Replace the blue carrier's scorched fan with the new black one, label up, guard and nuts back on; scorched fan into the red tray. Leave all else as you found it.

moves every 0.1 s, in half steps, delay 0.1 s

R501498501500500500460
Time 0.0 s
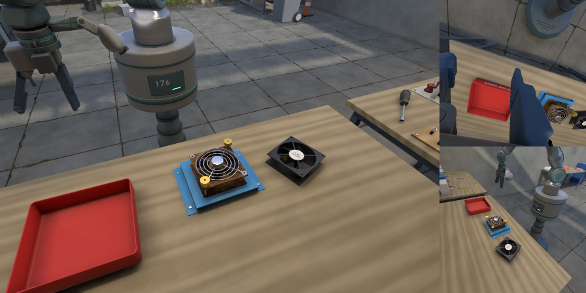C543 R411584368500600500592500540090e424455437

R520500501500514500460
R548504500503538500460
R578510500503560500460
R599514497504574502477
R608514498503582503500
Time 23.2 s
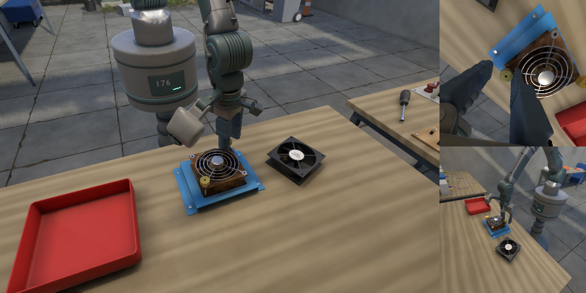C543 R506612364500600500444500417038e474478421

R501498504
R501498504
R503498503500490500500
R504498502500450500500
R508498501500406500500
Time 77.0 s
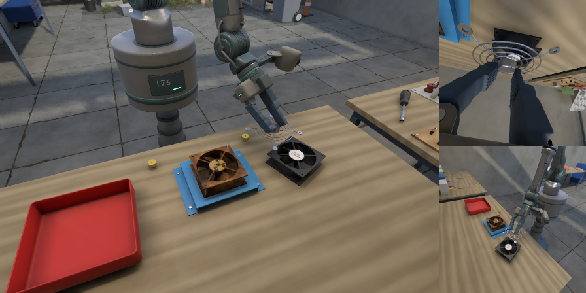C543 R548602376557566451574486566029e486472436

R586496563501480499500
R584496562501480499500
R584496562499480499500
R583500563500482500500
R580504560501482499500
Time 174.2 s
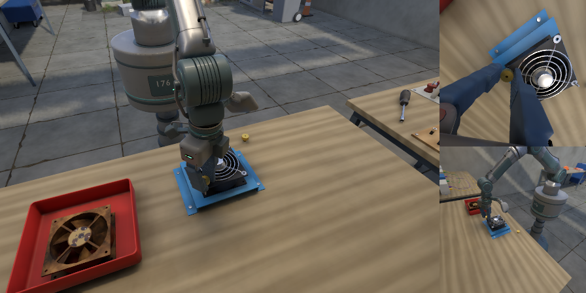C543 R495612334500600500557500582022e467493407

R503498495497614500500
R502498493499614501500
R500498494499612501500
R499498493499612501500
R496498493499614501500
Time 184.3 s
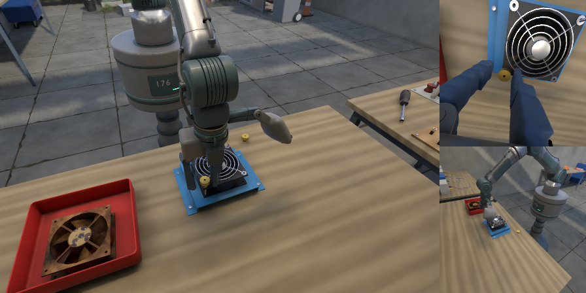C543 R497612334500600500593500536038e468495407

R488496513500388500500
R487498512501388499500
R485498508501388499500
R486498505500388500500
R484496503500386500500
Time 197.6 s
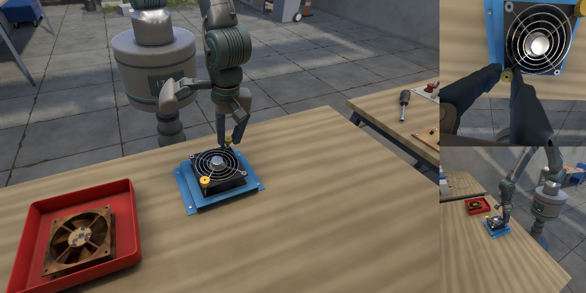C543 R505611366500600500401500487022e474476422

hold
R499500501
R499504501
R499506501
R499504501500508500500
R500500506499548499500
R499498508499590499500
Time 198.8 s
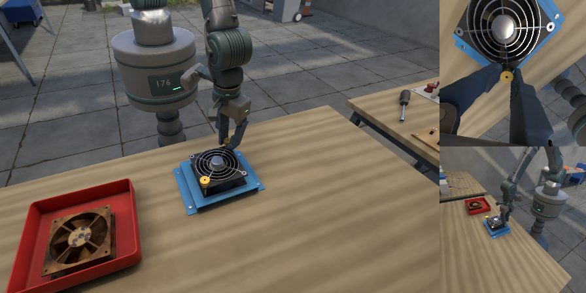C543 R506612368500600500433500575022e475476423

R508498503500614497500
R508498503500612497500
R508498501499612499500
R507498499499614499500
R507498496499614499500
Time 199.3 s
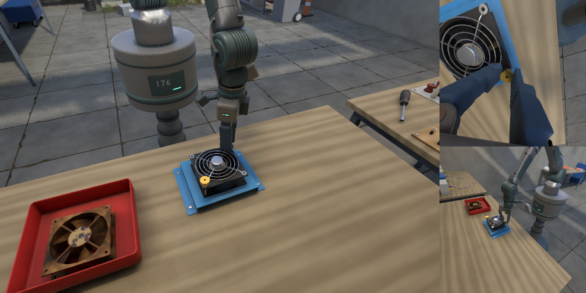C543 R509612369499600500533500595022e476477423

R506498495499612499500
R505498493497612500500
R502498493497612500500
R501498492497612500500
R498498491499614501500
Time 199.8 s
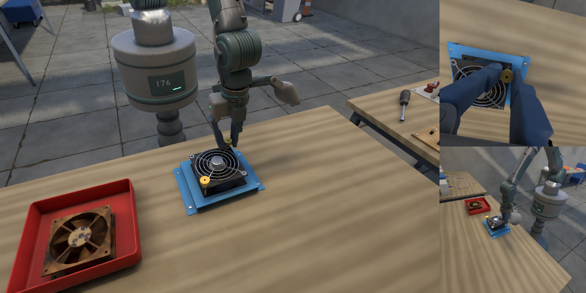C543 R511612367500600500596500528022e477478422

R496498493499614501500
R493498493499612501500
R492498494499612501500
R490498495499612501500
R490498498500612503500
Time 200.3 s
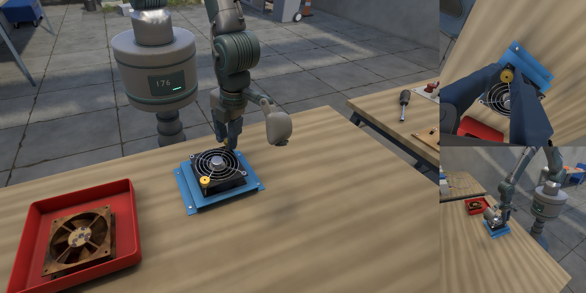C543 R510612364501600500563500423022e476479421

R489498499500614503500
R489498502500614503500
R488498505500612500500
R490498506500604500500
R494498505501566501500
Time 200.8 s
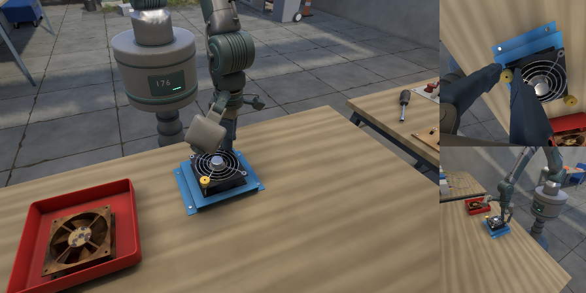C543 R507612364501600500464500407022e475478421

R497498503501524501500
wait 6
R501500501
hold
hold
R497498500500500500516
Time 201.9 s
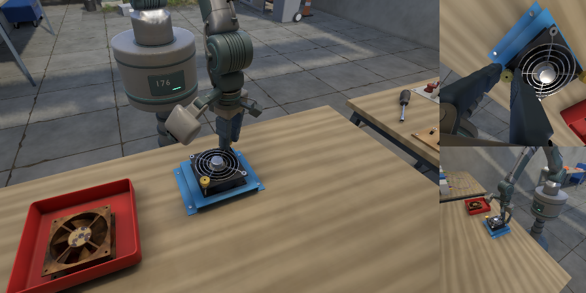C543 R506612364500600500438500421022e474478421

R496496496500492500500
R499496493500454500500
R506498495500412500500
R511498498500390500500
R514498501500386500500
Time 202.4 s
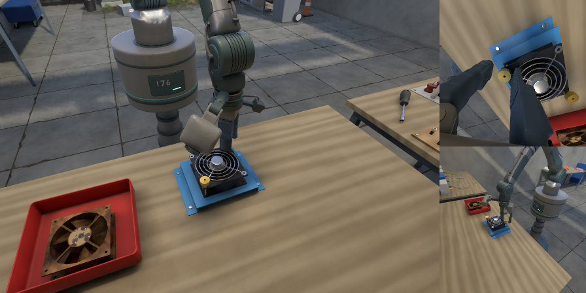C543 R507612363500600500478500402038e475479420

R514496504499386499500
R514496506500388497500
R511496509501388499500
R508498512500388500500
R506498513499386499500
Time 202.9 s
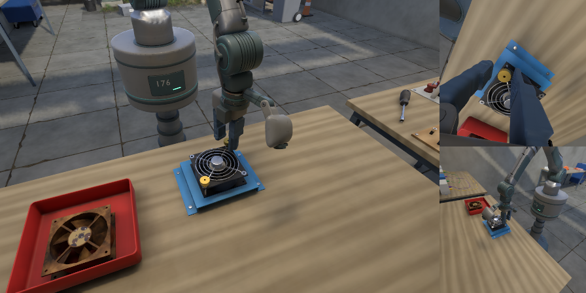C543 R511612364499600500575501433038e477480421

R505498514501386499500
R502498517501388499500
R498498515501388499500
R493496517501388499500
R492496515500388500500
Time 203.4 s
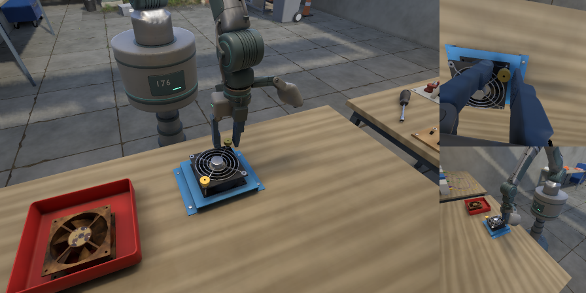C543 R512612368500600500594500533038e478478423

R489496512500388500500
R487498512501388501500
R484498506503388500500
R483498505501388499500
R483498502500386500500
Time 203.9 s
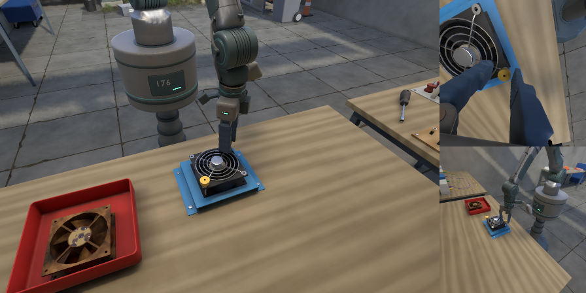C543 R509612370500600500518500598038e476476424

R484498500500386500500
R486496496500388500500
R486496494500388500500
R489498491500388500500
R492498488499388501500
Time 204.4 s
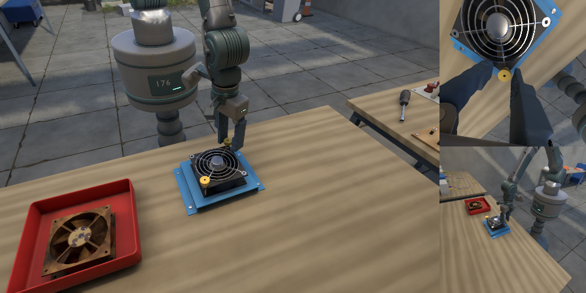C543 R505612369501600500423500564038e474476423

R497498487499386501500
R501498489500394500500
R500498494500434500500
hold
hold
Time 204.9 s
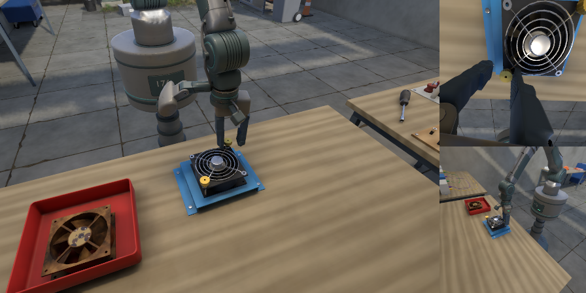C543 R505612366500600501401500486038e474477422

hold
R501498501500500500462
hold
R501496501
R501496501500508500500
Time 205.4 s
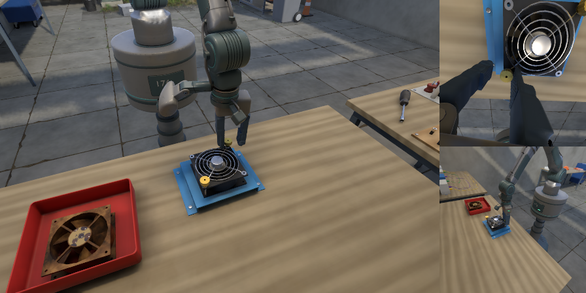C543 R505612366500600500401500486033e474477422

R501496507500548500500
R501496510499590499500
R502496511499610499500
R504496510500614500500
R506496510500614500500
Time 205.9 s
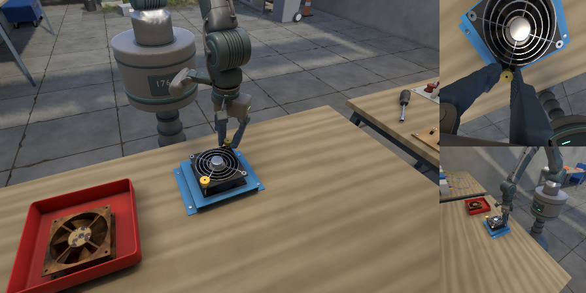C543 R506612368500600500413500550022e474476423

R507496507500612500500
R508496506499612499500
R510496505499612499500
R510496502500612497500
R510496499499612499500
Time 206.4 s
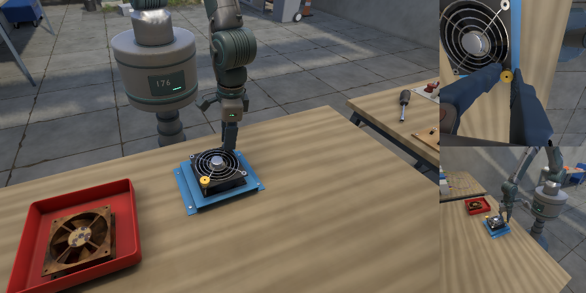C543 R508612369499600500501500600022e476476423

R509496498499614499500
R507496496499614499500
R505496493497612500500
R503496492497612500500
R501496492497612500500
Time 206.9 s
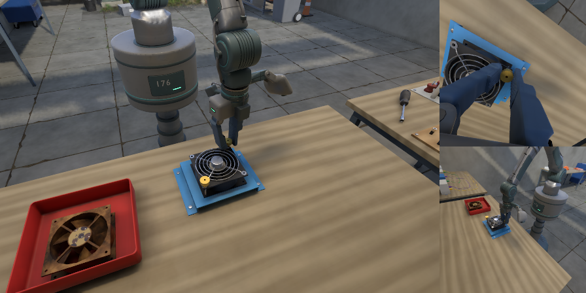C543 R510612368500600501588500547022e477478423

R501496492497612500500
R498496491499612501500
R495496491499614501500
R493496493499614501500
R492496494499612501500
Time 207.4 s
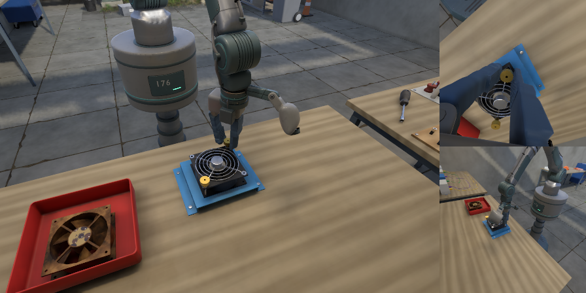C543 R510612365501600501584500446022e476479421

R490496495500612503500
R490496498500612503500
R489496499500612503500
R489496502500614503500
R488496505500614503500
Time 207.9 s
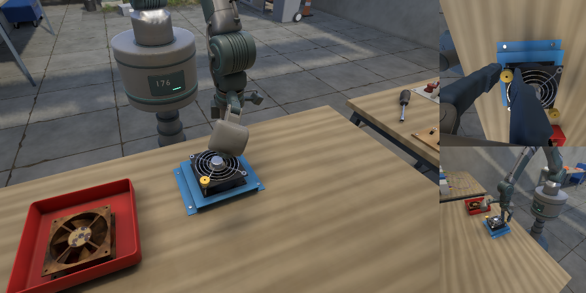C543 R508612364501600500495500400022e475479421

R490496506501604501500
R494496505501566501500
hold
hold
R500496503500500500500
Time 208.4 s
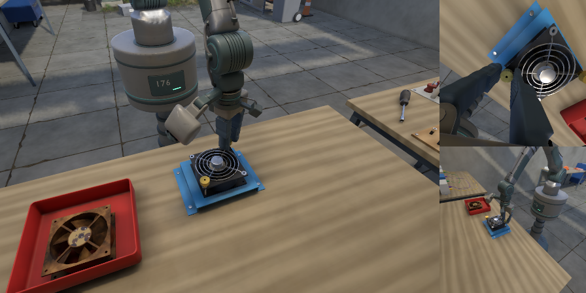C543 R506612364500600500438500421022e474478421

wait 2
R497496500500500500516
R496496496500492500500
R501496492500452500500
R506496492500410500500
R511498498501390499500
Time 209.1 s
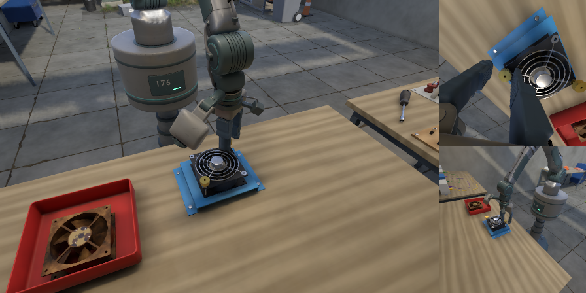C543 R507612363500600500459500409038e474479421

R514498501501388499500
R514498504499388499500
R511498506499388499500
R511496509500388497500
R509498510501386499500
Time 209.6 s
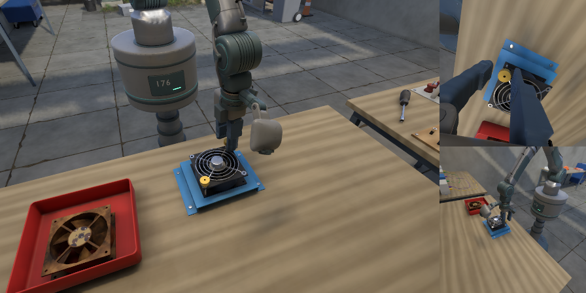C543 R510612363499600500559500419038e476480421

R506498513500386500500
R503498516500388500500
R502496517501388499500
R498496515501388499500
R493498517501388499500
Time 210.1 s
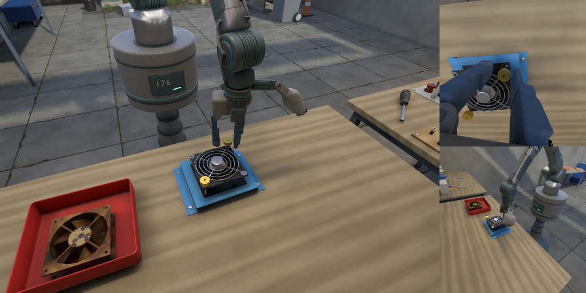C543 R512612367500600500599500512038e478479423

R491498516501388499500
R489496512501388499500
R487496509500386500500
R485498508500386500500
R484498506501388501500
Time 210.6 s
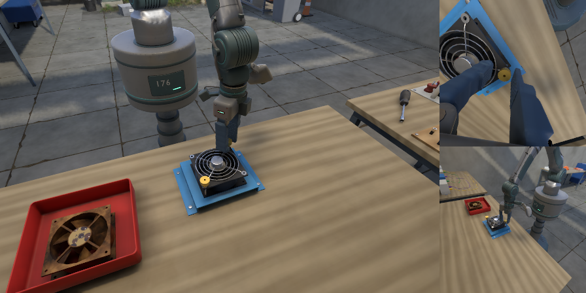C543 R510612370500600499538500593038e476476424

R483498502501388501500
R485498498500388500500
R486498496500388500500
R486496494500386500500
R489496491500386500500
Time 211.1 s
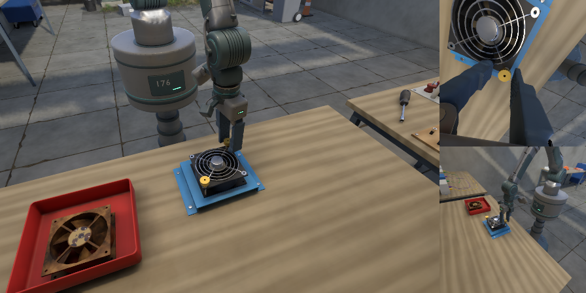C543 R506612369500600500438500579038e475476423

R492498488500388500500
R497498487499388501500
R499498490499394501500
R500498494500434500500
R499498499500478500500
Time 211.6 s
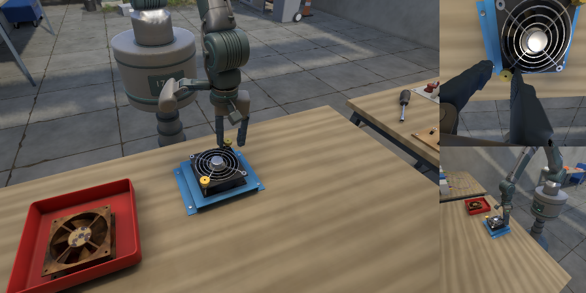C543 R505612366500600500401500490038e474477422

hold
hold
hold
hold
R501496501500500500462
R503496503
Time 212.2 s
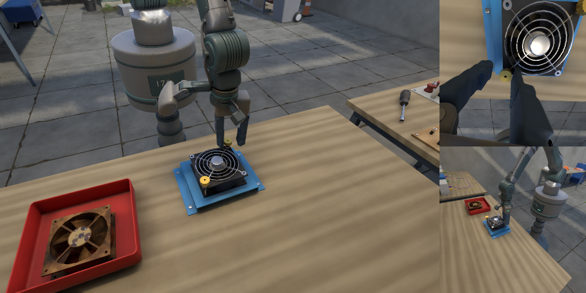C543 R505612366500600500401500487038e474477422

R503498503
R500498503500508500500
R500498506500546500500
R501498510499588499500
R502498511499610499500
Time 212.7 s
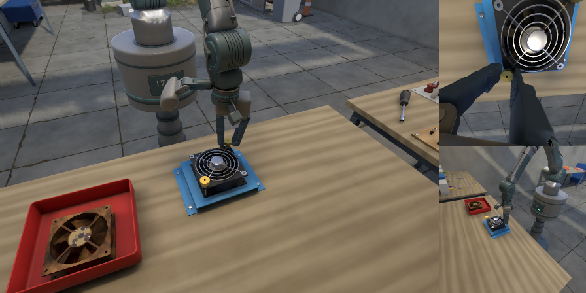C543 R505612367500600500400500510022e474477422

R505498512500614500500
R506498510501614499500
R508498509501612499500
R508498506499612499500
R510498505499612499500
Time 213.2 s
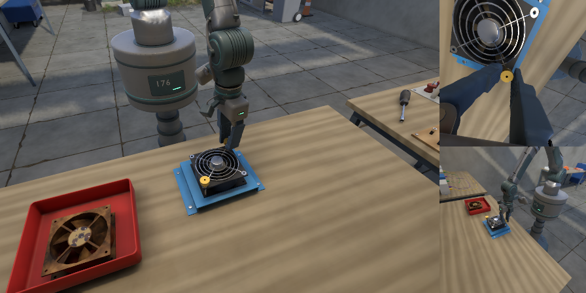C543 R507612369499600500460500592022e475476423

R510498502499612499500
R510498499499614499500
R509498498499614499500
R507498496499612499500
R506498495497612500500
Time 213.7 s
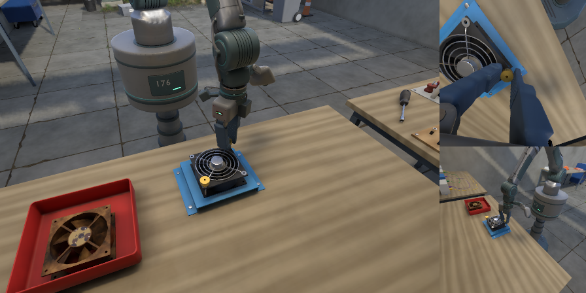C543 R510612368499600501561500579022e476477423

R505498493497612500500
R503498492497612500500
R501498492497614500500
R498498491499614501500
R495498491499612501500
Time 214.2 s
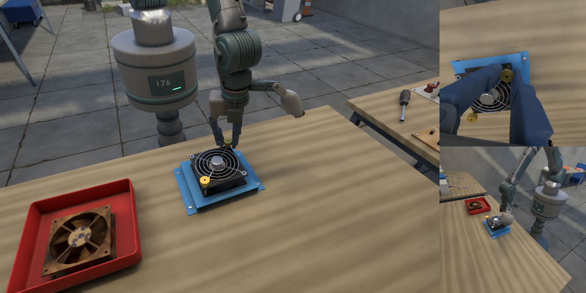C543 R511612366500600501599500485022e477479422

R493498493499612501500
R492498494499612501500
R490498495500612503500
R490498498500614503500
R489498499500614503500
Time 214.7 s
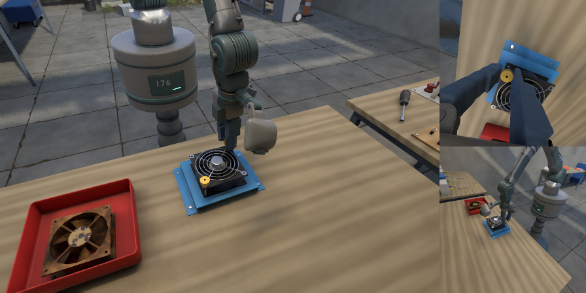C543 R509612364501600500536500407022e476479421

R489498502500612503500
R488498505500612503500
R490498506501606501500
R494498505501566501500
hold
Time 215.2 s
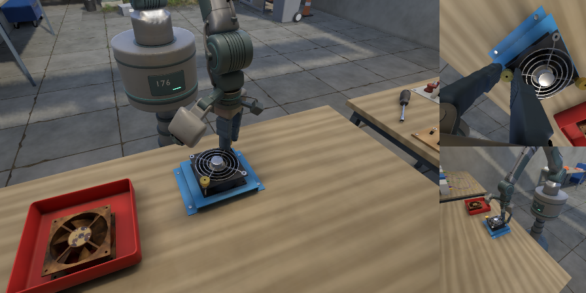C543 R506612364501600500441500419022e474478421

hold
R500498503500500500500
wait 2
R496498498500500500516
R496498496500492500500
R499498493500454500500
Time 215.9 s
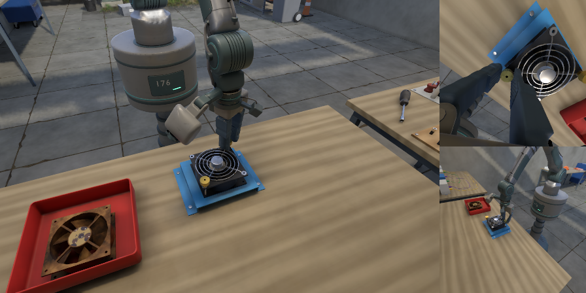C543 R506612364500600500438500421022e474478421

R507496493500412500500
R513496497501390499500
R514498501501386499500
R512498505499386499500
R514496506499388499500
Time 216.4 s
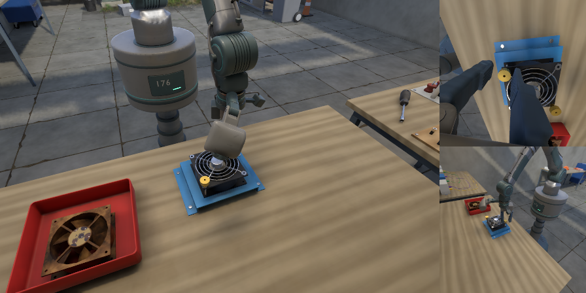C543 R508612363500600501510501400038e476480420

R511496509500388500500
R509498510501388499500
R506498513501388499500
R503498516500388497500
R502498517501386499500
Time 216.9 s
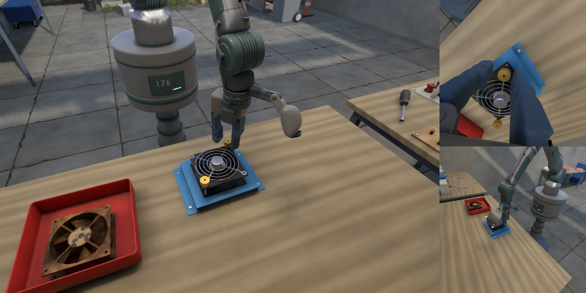C543 R512612365499600500592501460038e477479422

R498496515501386499500
R495496515501388499500
R489498515500388500500
R489498512500388500500
R487498512500388500500
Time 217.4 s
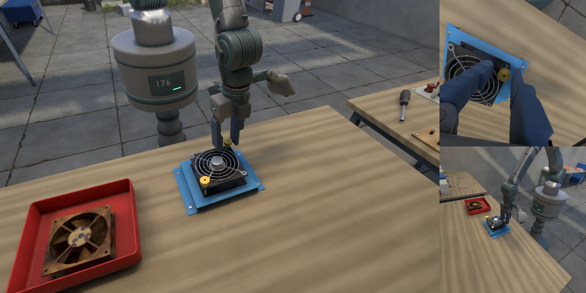C543 R511612369500600499580500561038e477477424

R485498508503388500500
R483496505501388501500
R483498502500388500500
R484498500500386500500
R486496496500386500500
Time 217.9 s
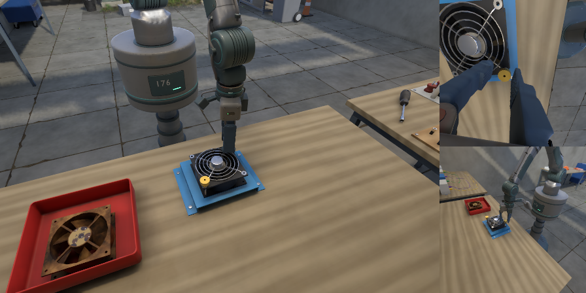C543 R507612370500600500487500599038e475476424

R488496492501388501500
R488498489501388501500
R492498488500388500500
R495498488500386500500
R499498490500394500500
